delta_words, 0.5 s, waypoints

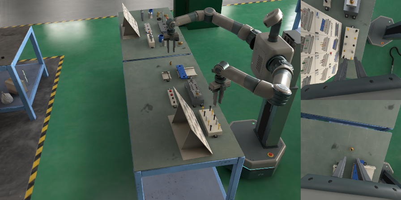R 125 1200 2165, 0 100 0, 99 0 14, 38. L 373 1128 1334, 1 100 0, 90 -1 44, 28. Base. Camera 1360, -3 63 78, 100 5 0

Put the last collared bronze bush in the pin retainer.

R left 7 down 100 away 19 tipaway 0 L left 45 down 69 away 14 cw 18 tipleft 1 B500500500
